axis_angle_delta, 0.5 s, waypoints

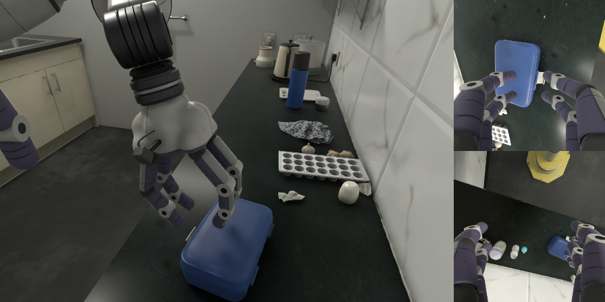R 674 0 351, 0 0 -100, -40 92 0, 202, tips 29 -117 235, 29 116 235, -29 116 235, -29 -116 235. L 750 342 106, 30 -2 -96, -95 -5 -29, 65, tips 29 45 235, 29 -46 235, -29 -46 235, -29 46 235. Camera 918 -35 493, -25 82 -52, 95 31 3

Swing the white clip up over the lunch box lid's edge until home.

right position: 0.1 0.0 -0.1
left position: -3.8 0.2 -0.2; rotation: -0.11 0.38 0.92 40.5; gripper: 4.9; thumb: 0.0 -0.3 0.0; index: 0.0 0.4 0.0; middle: 0.0 0.4 0.0; ring: 0.0 -0.4 0.0
